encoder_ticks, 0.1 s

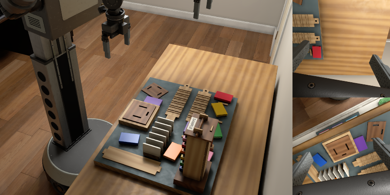R joints 124 9 -109 127 -59 19 -152, 381 -68 1119, 0 0 -100, 0 100 0, 110. L joints 129 31 -129 94 -72 31 146, 552 311 1176, 0 0 -100, 0 100 0, 110. Torso joints 816. Base. Camera 1079 -877 1756, -44 63 -64, 82 57 0
3460,2146,802,3489,1379,2266,313,110,3516,2406,585,3120,1229,2404,3714,110,816,0,0,2048

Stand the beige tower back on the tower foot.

3460,2145,803,3489,1379,2266,314,110,3517,2408,585,3122,1230,2403,3715,110,816,0,0,1988
